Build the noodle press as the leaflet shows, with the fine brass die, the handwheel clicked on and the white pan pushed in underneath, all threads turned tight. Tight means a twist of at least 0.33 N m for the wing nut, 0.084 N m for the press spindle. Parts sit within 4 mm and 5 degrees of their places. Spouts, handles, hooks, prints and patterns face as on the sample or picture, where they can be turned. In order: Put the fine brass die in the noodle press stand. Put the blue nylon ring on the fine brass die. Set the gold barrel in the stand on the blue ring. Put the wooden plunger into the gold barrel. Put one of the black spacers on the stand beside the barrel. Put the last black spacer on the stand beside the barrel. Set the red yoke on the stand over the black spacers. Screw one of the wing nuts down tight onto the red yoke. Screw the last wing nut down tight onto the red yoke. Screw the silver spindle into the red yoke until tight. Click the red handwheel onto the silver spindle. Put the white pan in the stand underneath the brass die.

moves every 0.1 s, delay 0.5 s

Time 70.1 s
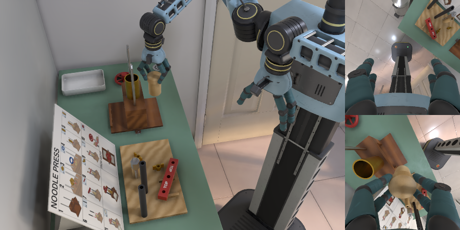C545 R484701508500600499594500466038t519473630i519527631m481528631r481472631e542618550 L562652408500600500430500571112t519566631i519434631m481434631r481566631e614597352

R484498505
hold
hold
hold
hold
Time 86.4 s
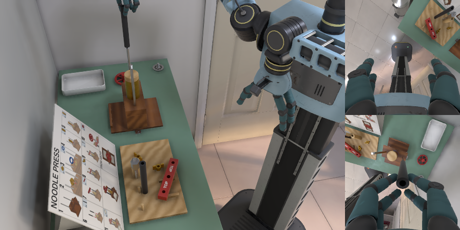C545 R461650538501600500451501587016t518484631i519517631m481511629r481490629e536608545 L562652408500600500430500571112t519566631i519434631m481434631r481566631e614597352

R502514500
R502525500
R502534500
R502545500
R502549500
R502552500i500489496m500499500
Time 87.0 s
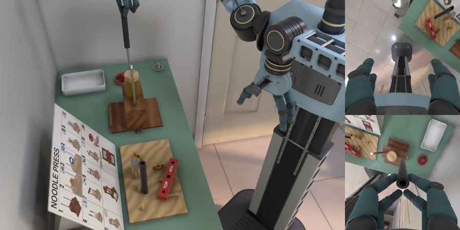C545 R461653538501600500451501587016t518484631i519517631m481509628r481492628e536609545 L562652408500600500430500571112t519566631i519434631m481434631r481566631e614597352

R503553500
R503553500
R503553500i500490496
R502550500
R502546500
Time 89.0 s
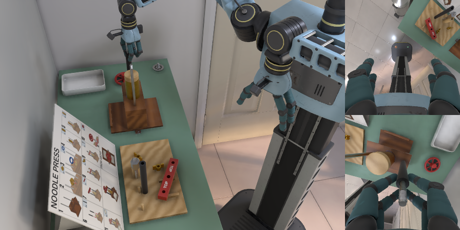C545 R461701538501600500451501587018t518483631i519518631m481508628r481492628e532618546 L562652408500600500430500571112t519566631i519434631m481434631r481566631e614597352

Rm500505502
Rm500503501r500497501
Rr500498501
hold
Rm500501500
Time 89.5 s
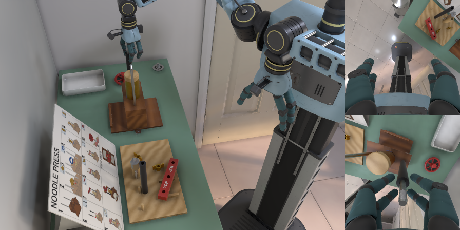C545 R461701538501600500451501587030t518477631i519524631m481519630r481482630e532618546 L562652408500600500430500571112t519566631i519434631m481434631r481566631e614597352

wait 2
R502496500
R502492500
R502482500
R502473500
R501464499
R502459497
R502460487
R504463475r500499500
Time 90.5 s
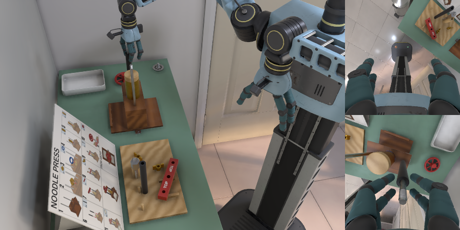C545 R461700538501600500451501587030t518477631i519523631m481523631r481477631e532617546 L562652408500600500430500571112t519566631i519434631m481434631r481566631e614597352

R506472458
R508479445
R511488436
R513495432t500499500i500501500m500501500
R515502432
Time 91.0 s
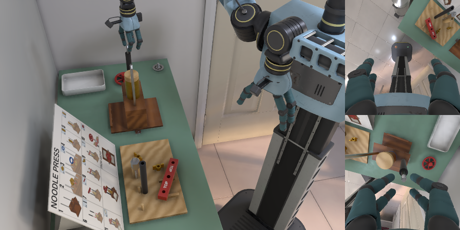C545 R461684536501600500451500587030t518477631i519523631m481523631r481477631e536614547 L562652408500600500430500571112t519566631i519434631m481434631r481566631e614597352

R516507432
R516513433
R516518434r500499500
R516523435
R515527436
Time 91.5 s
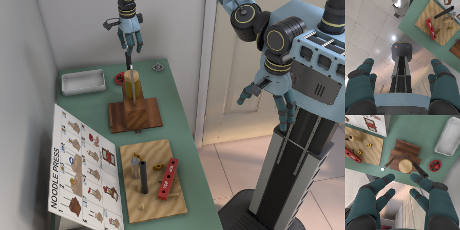C545 R464678515501600501451500587030t518477631i519523631m481523631r481476631e533613545 L562652408500600500430500571112t519566631i519434631m481434631r481566631e614597352

R515529437
R514530438499500501500t500499500i500501500m500501500
R514531438
R514531438
R514531438
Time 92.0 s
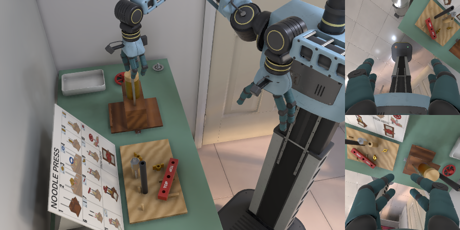C545 R470685484501600501451500587032t518476631i519524631m481524631r481476631e519621539 L562652408500600500430500571112t519566631i519434631m481434631r481566631e614597352

R514531439r500499500
R515532439e481542451
R515532439
R514531441
R513529444t500499500i500501500m500501500
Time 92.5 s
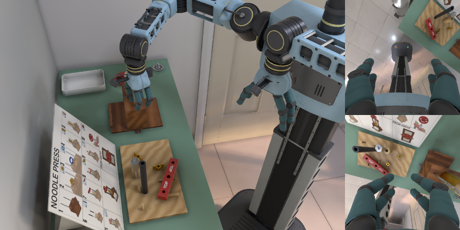C545 R475698458501600501451500587033t518475631i519525631m481525631r481475631e505639525 L562652408500600500430500571112t519566631i519434631m481434631r481566631e614597352

R510523455
R508517469
R505509484
hold
hold
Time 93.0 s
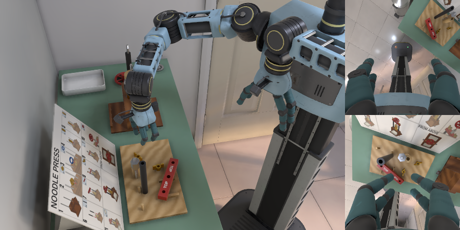C545 R479710435501600501451500587033t518475631i519525631m481525631r481475631e499653508 L562652408500600500430500571112t519566631i519434631m481434631r481566631e614597352

R501499500
hold
hold
hold
R501502500500501501500
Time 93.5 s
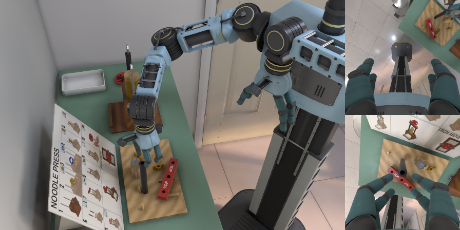C545 R482717421501600500451500587035t518474631i519526631m481526631r481475631e499660496 L562652408500600500430500571112t519566631i519434631m481434631r481566631e614597352

R501506500
R501513500
R501518500
R501521500
R501521500t500506500i500495500m500495500r500506500
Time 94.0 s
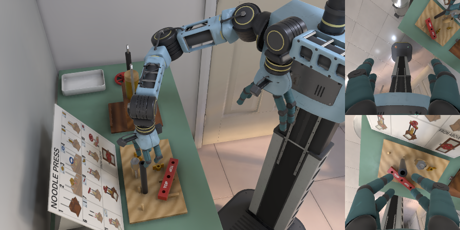C545 R482717421500600500451500587035t518474631i519526631m481526631r481475631e499660496 L562652408500600500430500571112t519566631i519434631m481434631r481566631e614597352

R502517500
R502512501t500506500i500495500m500495500r500506500
R502506501t500505500i500495500m500495500r500505500
Rt500502500i500498500m500498500r500501500
Rt500505498i500492498m500493498r500508497
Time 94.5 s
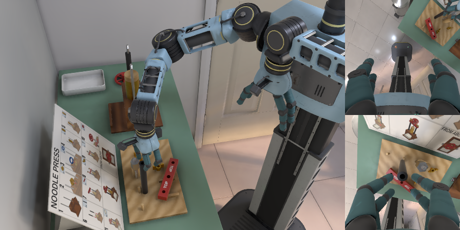C545 R481724421500600500452500588035t518474631i519526631m481526631r481475631e500662495 L562652408500600500430500571112t519566631i519434631m481434631r481566631e614597352

Rt500511496i500483494m500484494r500517493
Rt500517493i500475489m500476489r500525488
Rt500516493i500476488m500480490r500520490
Rt500516493i500475488m500486493r500513493
Rt500515494i500476489m500487494r500512494
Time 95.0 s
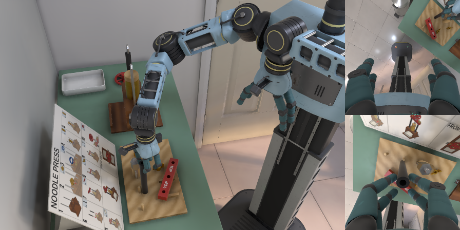C545 R481728421500600500452500588021t518482631i519519631m481519631r481482631e500664495 L562652408500600500430500571112t519566631i519434631m481434631r481566631e614597352

hold
Rm500488494
hold
Rt500514495i500478490m500489495r500511495
Rt500513495m500490495r500510495
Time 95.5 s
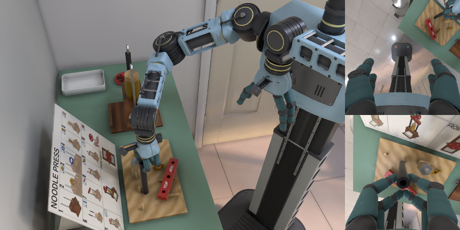C545 R481728421500600500452500588015t518485630i519516631m481506627r481495626e500663495 L562652408500600500430500571112t519566631i519434631m481434631r481566631e614597352

R501496500i500479491
R502491503t500512495i500480491m500491496r500509496
R504483508i500481492m500492496r500508496
R507475518t500511496m500493497r500507497
R511467530i500482493
R511460540
R510455546i500483493m500494497r500506497
R506452548t500510496
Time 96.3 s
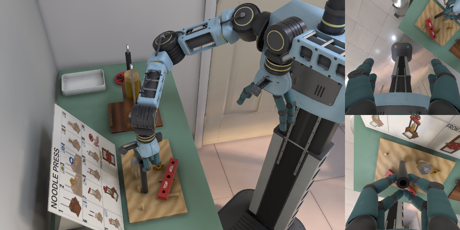C545 R481727422500600500452500588015t518485630i519516631m481507627r481495627e500663495 L562652408500600500430500571112t519566631i519434631m481434631r481566631e614597352

R502450548t500510497i500484494m500495498r500505498
R499448547
R496448547
R495448547t500509497i500485494m500496498r500504498
R494448547t500508497i500486495m500497499r500503499
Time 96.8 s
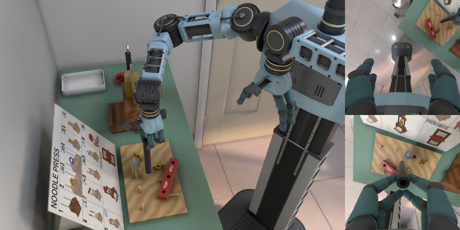C545 R485710438499600499452500588015t518485630i519517631m481507628r481495627e501652513 L562652408500600500430500571112t519566631i519434631m481434631r481566631e614597352

R494447547t500507497i500488495m500499499r500501499e528461531
R495447547t500506498i500489496e531467529
R494448547m500499500r500500499
R494449548t500508497i500487495m500497499r500502499
R494449548t500509497i500485494m500495498r500504498
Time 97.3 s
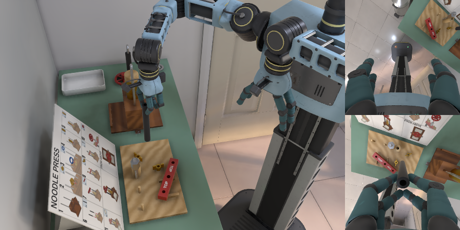C545 R483688457499600500452500588016t518485631i519517631m481507628r481495627e509632530 L562652408500600500430500571112t519566631i519434631m481434631r481566631e614597352

R494449549
R493450549
R491453551e525485510
R488458551e524477505
R484464551501499500500e522472501
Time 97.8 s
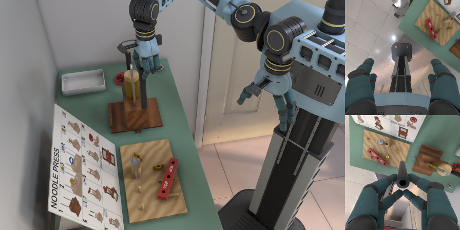C545 R481669475499600500452500588016t518485631i519517631m481508628r481494627e520622539 L562652408500600500430500571112t519566631i519434631m481434631r481566631e614597352

R483473545e517472497
R485482535e511479496
R490490522i499486495m500497499r500504499
hold
R499498504
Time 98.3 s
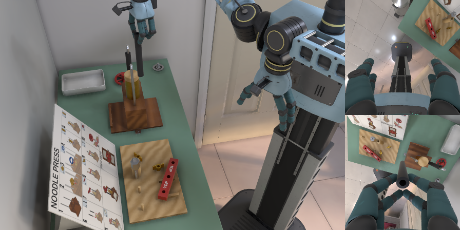C545 R476650496500600499452500588016t518485631i519517631m481507628r481494627e532614545 L562652408500600500430500571112t519566631i519434631m481434631r481566631e614597352

hold
Rt501508497i499487495m500498499r500502499
Rt501507498i499488496
Ri499488496m500499499r500501499
R500500499t500507498i499489496
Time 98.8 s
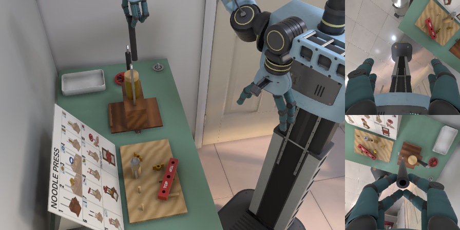C545 R471644508500600500451500587016t518485631i519517631m481508628r481495627e537606544 L562652408500600500430500571112t519566631i519434631m481434631r481566631e614597352

R498501497i499489496r500501500
R496503495i499489496
R494505494500500501500i499488496
R495507495
R497507497
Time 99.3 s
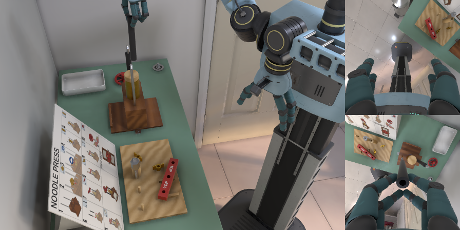C545 R471644508500600500451499587016t519484631i519517631m481508628r481494627e537606544 L562652408500600500430500571112t519566631i519434631m481434631r481566631e614597352

R500507499
R502507500t500506498i500489497m500499500
R502507500
R502507500
R502505500i500490496m500499500r500499500
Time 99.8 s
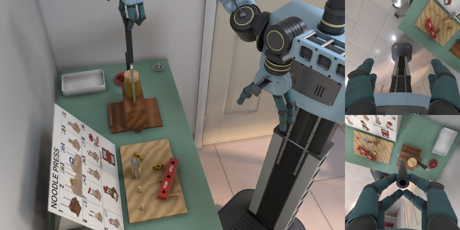C545 R468647506499600500451499587016t519484631i519517631m481508628r481494628e534607543 L562652408500600500430500571112t519566631i519434631m481434631r481566631e614597352

R502504500t500505498i500491496m500501500
Rr500498500
R502500500i500492497
Rt500507498i500489496m500498499r500502499
Rt500510496i500484494m500493497r500507497
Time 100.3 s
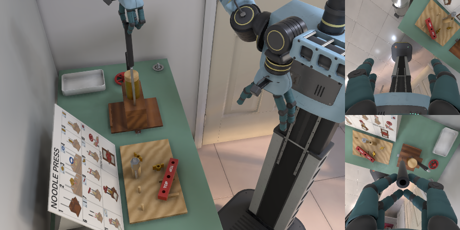C545 R468650506499600500451499587016t519484631i519517631m481508628r481494628e534608543 L562652408500600500430500571112t519566631i519434631m481434631r481566631e614597352

Rt500511496i500483493m500492496r500509496
Rt500511496i500482493m500493497
Ri500483493r500506497
R502501500m500495498r500505498
R502505500
R502510500t500509497i500484494
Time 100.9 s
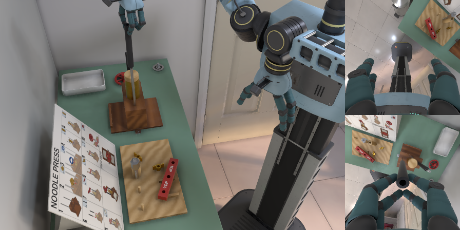C545 R468650506499600500451499587015t519485630i519517631m481507627r481495627e534608544 L562652408500600500430500571112t519566631i519434631m481434631r481566631e614597352

R502519500i500485494m500496498r500504498
R502529500
R502539501
R502546500
R502551501i500486495m500497499r500503499
R502553500500500500500
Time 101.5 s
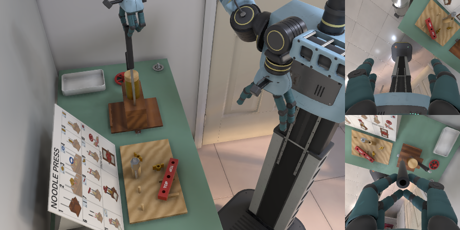C545 R468653506499600500451499587015t519485631i519517631m481507627r481495627e535608544 L562652408500600500430500571112t519566631i519434631m481434631r481566631e614597352

R502554500
R502554500t500508498
R502552500
R502549500
R502541500t500507498i500488496m500499500r500501500
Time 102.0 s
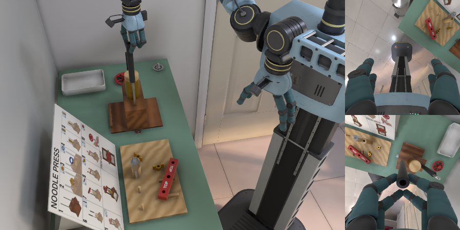C545 R468673506499600500451499587016t519485631i519517631m481508628r481494628e534610544 L562652408500600500430500571112t519566631i519434631m481434631r481566631e614597352

R502531500t500506498i500490497m500501500r500499500
R502520500t500505498i500492497r500498500
R502511500t500504499i501493498m500503501r500497501
hold
R502501500t500506498i501490497m500499500r500501500
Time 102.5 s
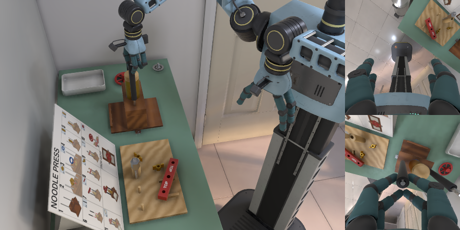C545 R468695506500600500451499587016t519485631i519517631m481508628r481494628e530613543 L562652408500600500430500571112t519566631i519434631m481434631r481566631e614597352

Ri501490497
Ri501490497
Ri501491497m500499500
Rt500505498i501492497m500501500r500499500
Rt500503499i501494498
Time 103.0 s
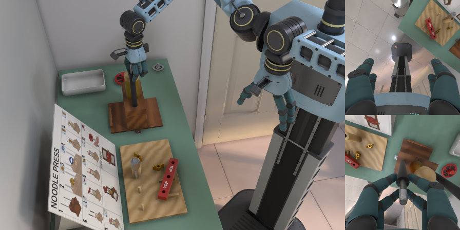C545 R468701506499600500451499587016t519484631i519517631m481510629r481492629e528614543 L562652408500600500430500571112t519566631i519434631m481434631r481566631e614597352

Rt500501500i500498499r500499500
Rt500499500i500501500
Rt500497500i500503500m500503500r500497500
Rt500495500i500505500m500505500r500495500
Rt500493500i500507500m500510502r500489502
Rt500495500i500503500m500510502r500489502
Rt500498500m500508502r500490502
Rm500505501
hold
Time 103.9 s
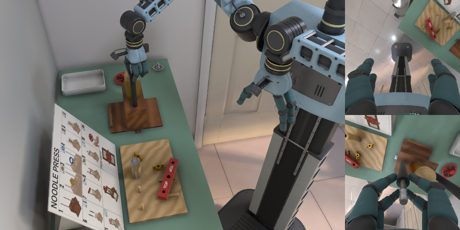C545 R468701506499600500451499587021t519482631i519520631m481511628r481491628e528614543 L562652408500600500430500571112t519566631i519434631m481434631r481566631e614597352

hold
R501496500
R501492500
R502483500
R502473500
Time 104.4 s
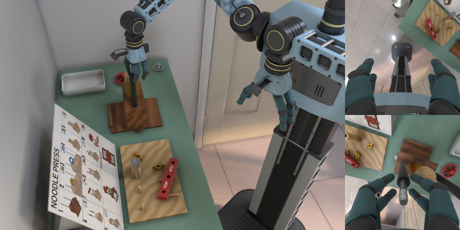C545 R468701506499600500451499587030t519477631i519524631m481522631r481478631e528614543 L562652408500600500430500571112t519566631i519434631m481434631r481566631e614597352

R502464500
R502460498m500501501r500499501
R504462490500498500500
R507467479500495500500t500499500i500501500m500502500r500498500
R512480465500492500500
R517495453500489499500t500498500m500502500
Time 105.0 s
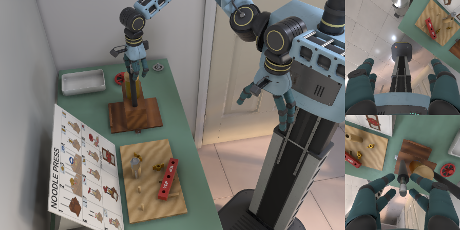C545 R468695506499600500451499587030t519477631i519524631m481522631r481478631e530612543 L562652408500600500430500571112t519566631i519434631m481434631r481566631e614597352

R521513447500487499500i500501500m500501500r500499500
R523527446500486500500t500498500i500502500m500501500r500498500
R524537449500486500500m500501500
R524542451500486500500m500502500r500498500
R523545453499486500500t500499500
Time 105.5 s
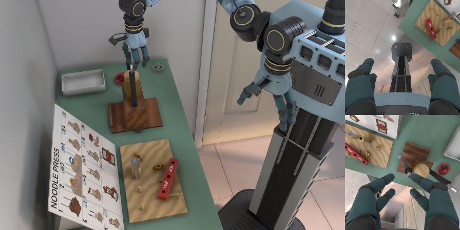C545 R470682499499600501446499584032t519476631i519524631m481524631r481476631e530612543 L562652408500600500430500571112t519566631i519434631m481434631r481566631e614597352

R523547454499486500500t500499500i500501500m500502500r500498500
R522548455499486500500t500499500r500499500
R522549456500486501500t500498500i500502500m500502500r500498500
R521549456500486501500m500501500r500499500
R521550457500485501500t500498500i500502500m500502500r500498500
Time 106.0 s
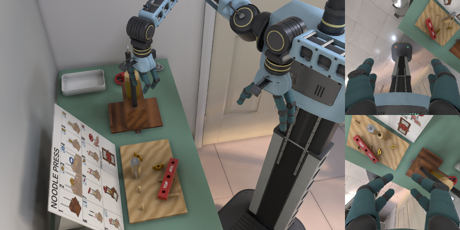C545 R479695477499600502430498572036t519474631i519526631m481526631r481474631e517621537 L562652408500600500430500571112t519566631i519434631m481434631r481566631e614597352

R520551458500486500500m500501500r500499500e485550465
R519552458499486501500t500499500i500502500m500502500r500498500
R519552459500486501500
R519552460500485501500t500499500i500502500
R518551461500486501500m500501500r500499500
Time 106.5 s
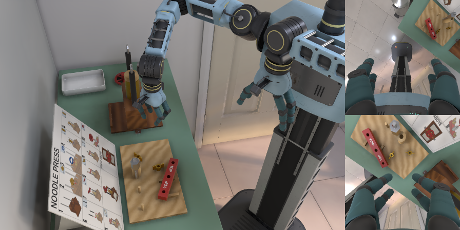C545 R487716458499600502417498556040t519472631i519528631m481528631r481472631e506642526 L562652408500600500430500571112t519566631i519434631m481434631r481566631e614597352

R517548464499487501500t500499500m500501500r500499500
R514539471499490501500t500499500
R510527480499492501500
R505515490
hold
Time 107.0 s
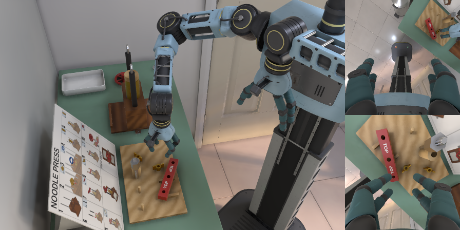C545 R493736441499600502408498539043t519471631i519530631m481530631r481470631e503658513 L562652408500600500430500571112t519566631i519434631m481434631r481566631e614597352

hold
R501499500
hold
hold
hold
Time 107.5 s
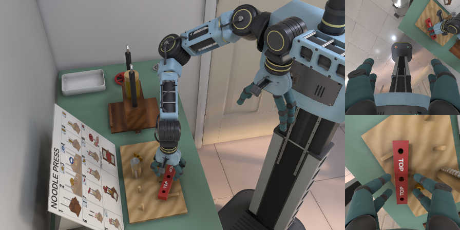C545 R498752430498600501403498525044t519470631i519530631m481530631r481470631e505670501 L562652408500600500430500571112t519566631i519434631m481434631r481566631e614597352

R501501500
R501504500
R502509500500500499500
R502513501
R502516501
R501516501t500505500i500495500m500495500r500505500
R501512500
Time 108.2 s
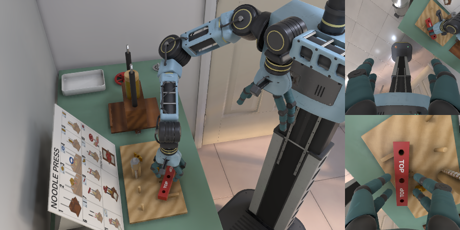C545 R498752429498600501403498525044t519470631i519530631m481530631r481470631e505670501 L562652408500600500430500571112t519566631i519434631m481434631r481566631e614597352

R502508500499500500500t500505500i500495500m500495500r500505500
Rt500505500i500495500m500495500r500505500
Rt500502500i500498500m500498500r500502500
R501500500t500509497i500487496m500487496r500513496
Rt500517494i500474490m500475490r500525490
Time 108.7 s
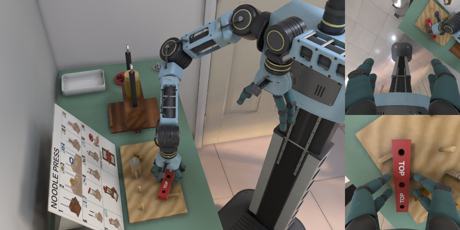C545 R498758430499600501403499525040t519472631i519528631m481528631r481472631e506673499 L562652408500600500430500571112t519566631i519434631m481434631r481566631e614597352

Rt500525489i500463481m500463481r500536481
Rt500527487i500460477m500461478r500539478
Rt500526488i500461478
Ri500462478r500538479
Rm500463479
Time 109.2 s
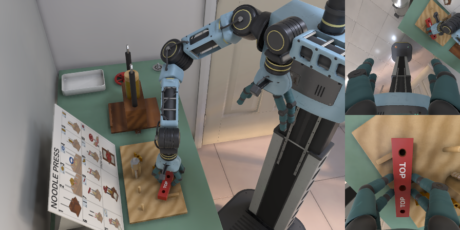C545 R499760430499600500403499525029t519477631i519523631m481523631r481477631e507673499 L562652408500600500430500571112t519566631i519434631m481434631r481566631e614597352

Rt500525489
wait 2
R501497500i500463479r500537480
R501493501
R501486503
R501477507500499500500e493486510
R499466516500497500500
R497456525500495500500
R495451534501494500500
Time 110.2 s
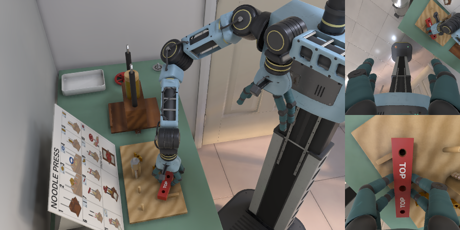C545 R498760429499600500403499525025t519479630i519521630m481521630r481479630e507673499 L562652408500600500430500571112t519566631i519434631m481434631r481566631e614597352

R492448539501494500500
R490449542501493500500
R490450544500493499500
R490451545501493499500
R489452546501493499500
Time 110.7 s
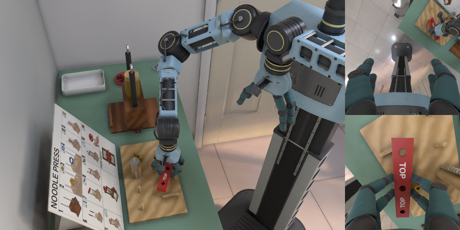C545 R498750434499600500403499523025t519479630i519521630m481521630r481479630e504667505 L562652408500600500430500571112t519566631i519434631m481434631r481566631e614597352

R489452547501493500500
R489453548500493500500
R490454549500493500500
R490455550501493500500
R490456551501493500500e539454523
